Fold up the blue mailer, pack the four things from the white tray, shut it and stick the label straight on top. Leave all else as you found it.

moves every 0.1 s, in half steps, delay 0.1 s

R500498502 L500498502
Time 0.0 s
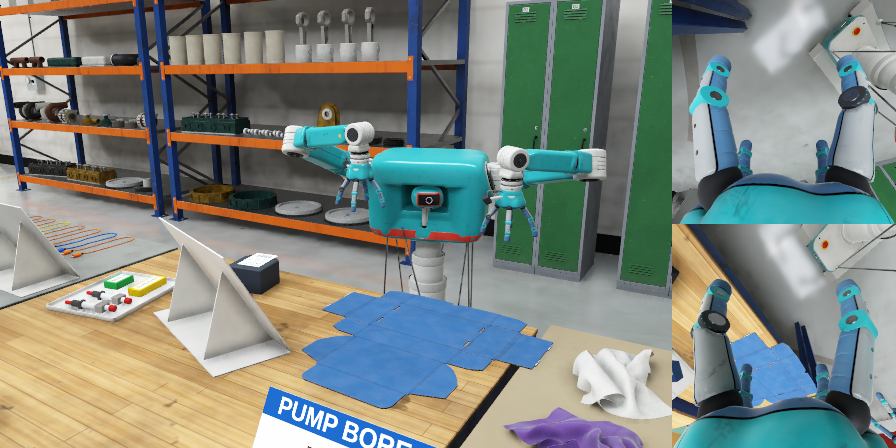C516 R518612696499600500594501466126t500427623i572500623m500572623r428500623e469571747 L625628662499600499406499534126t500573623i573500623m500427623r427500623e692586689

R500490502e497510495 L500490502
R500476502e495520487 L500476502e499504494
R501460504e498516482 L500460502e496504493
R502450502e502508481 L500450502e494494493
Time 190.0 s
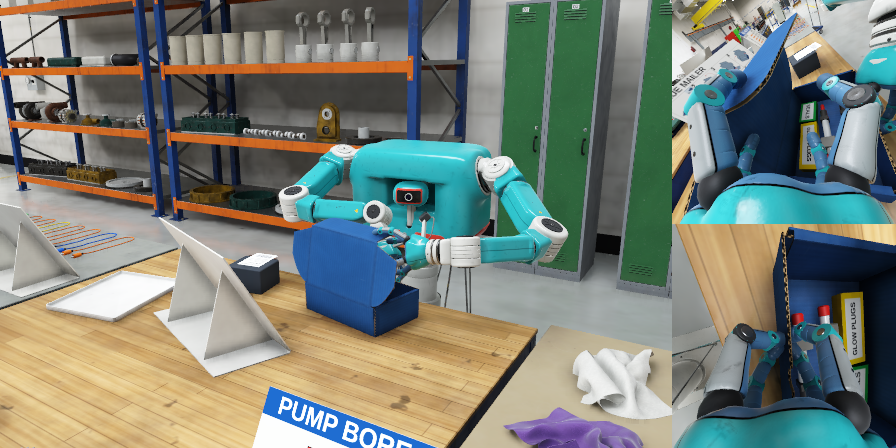C516 R535656626512583445401514500002t500494615i510500618m500509618r491500617e469612696 L527620599415514551546473585094t500552623i554500623m500445623r448500623e633619613

Ri476501481r522501482 Lm500496500
Ri476501481r522501483 Li481500499m500497500
Ri476501481r522501483 Li483500499
Ri476501481r522501483 Lm500498500
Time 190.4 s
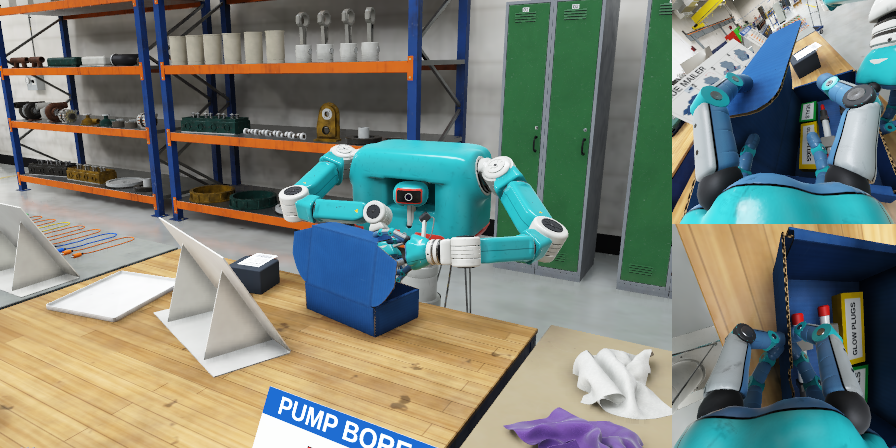C516 R535656626512583445401514500002t500494615i510500618m500509618r491500617e469612696 L527620599415515550545472585093t500552623i549500623m500445623r448500623e633619613

Ri476501481r522501483 Li486500499
Ri476501481r522501483 Lm500499500
Rt500508495i476501481r522501483 Li487500499
Ri476501481r522501483 L500508498505500495500i488500499
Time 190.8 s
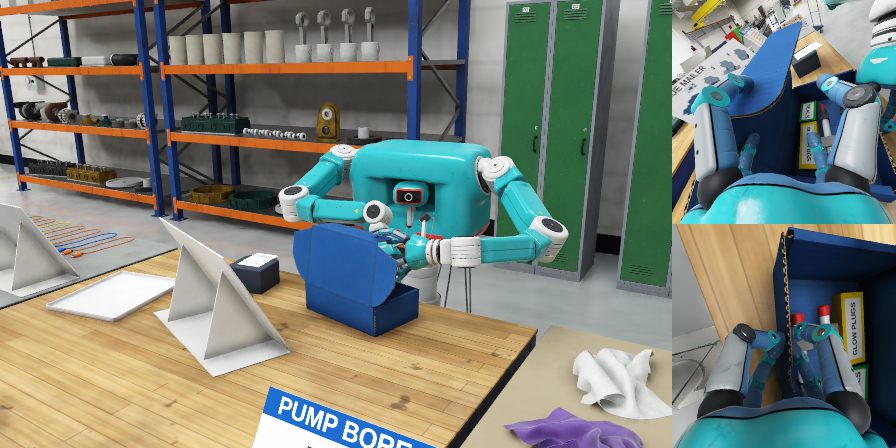C516 R535656626512583445401514500002t500494616i510500618m500509618r491500617e469612696 L527620599415515550545472585093t500552623i549500623m500446623r448500623e633619613

Ri476501481r522501483 L498514498523502483500m500500499
Ri476502481r522502482 L498520498543502469500i489500500
Ri476502481r522502482 L498518498555500458500i490500500m500502500
Ri476502481r522502482 L498514498560500453500i491500500
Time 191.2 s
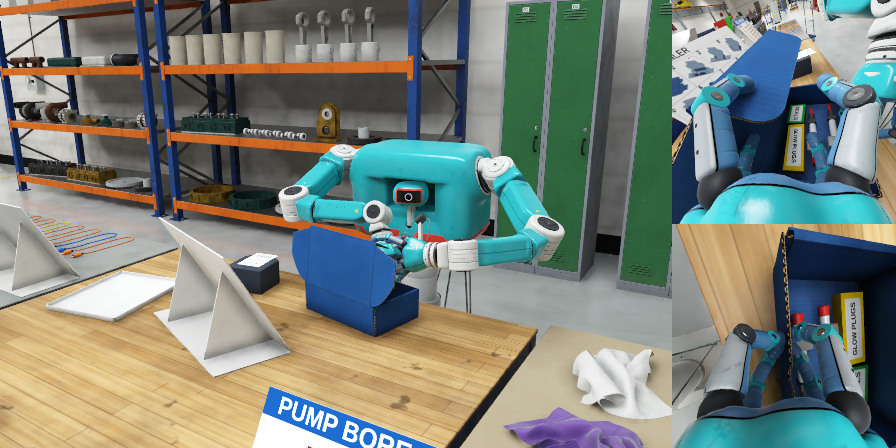C516 R535656626512583445401514500002t500494616i510500618m500509618r491500617e469612696 L526622599418516555541449576093t500552623i549500623m500446623r448500623e630618612

Ri476502481r522502482 L495508497563500450500i491500500m500502501
Ri476502481r522502482 L491500494567498448500i493500499e463472491
Ri476502481r522502483 L485490489569498447500i497500499m500501500e453468491
Ri476502481r522502482 L485488485564498452500i501500500
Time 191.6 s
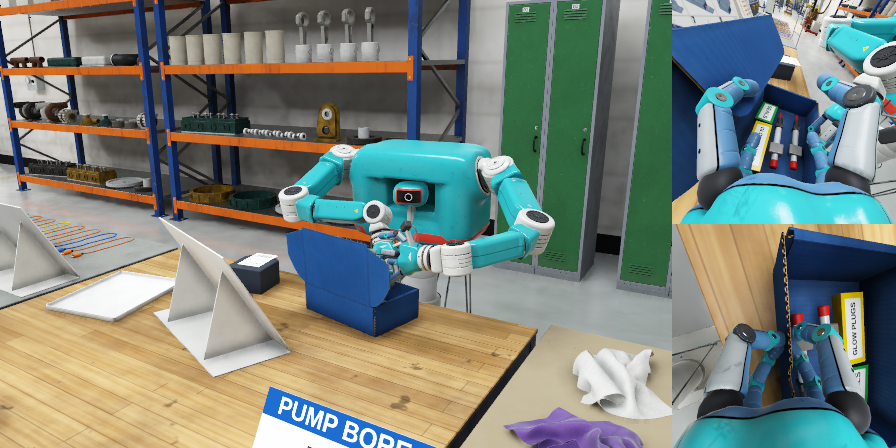C516 R535656626512583445401514500002t500494616i510500618m500509618r491500617e469612696 L525623599424516563515410541091t500552623i542500623m500448623r448500623e624613610

Ri476502481r522502483 L492492491539498470500i504500500
Ri476502481r522502482 Li506500501
Ri476502481r522502482 L502500500504500497500i508500500
Ri476502481m499476481r522502482 Li508500500
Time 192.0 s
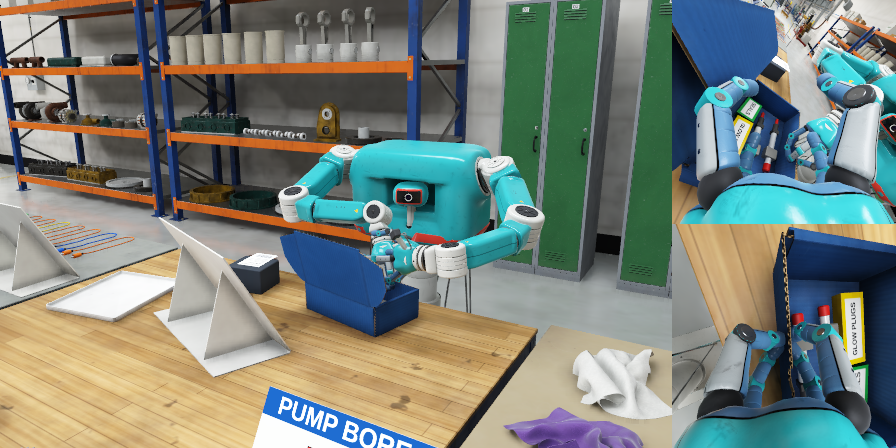C516 R535656626512583445401514500002t500494616i510500618m500509618r491500617e469612695 L523621598427514567499402519091t500552623i544500623m500448623r448500623e617610610

Ri476502481m499476481r522502482 Li508500500
Ri476502481m499476481r522502482 Li508500500
Ri476502481r522502482 Li507500499
Ri476502481r522502482 Li507500499
